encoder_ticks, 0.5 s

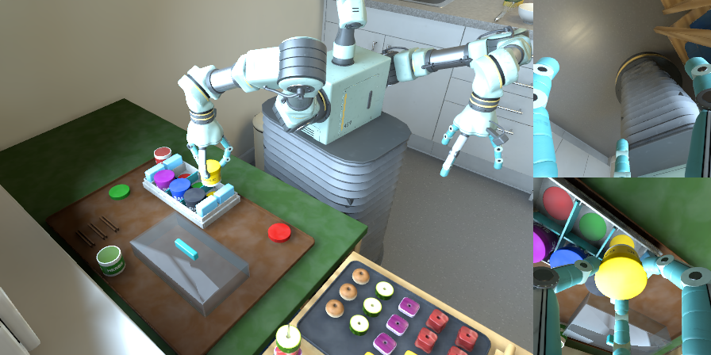R joints 139 24 58 135 31 77 -19, 0 -488 902, -1 1 -100, 97 25 -1, 53, tips 0 -35 146, 30 17 146, -30 17 146. L joints 115 11 -89 88 -106 119 -51, 452 -11 946, 0 0 -100, 0 -100 0, 142, tips 0 82 147, 71 -41 147, -71 -41 147. Torso joints 162. Base. Camera 756 -896 1547, -60 48 -63, 64 77 -2
3627,2326,2707,3581,2401,2919,1829,53,0,-35,146,30,17,146,-30,17,146,3355,2170,1039,3053,843,3399,1469,142,0,82,147,71,-41,147,-71,-41,147,162,0,0,2048

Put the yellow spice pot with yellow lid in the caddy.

3613,2374,2774,3616,2502,2857,1801,38,0,-25,143,17,10,142,-18,10,142,3353,2170,1039,3054,842,3398,1470,142,0,82,147,71,-41,147,-71,-41,147,163,0,0,2048
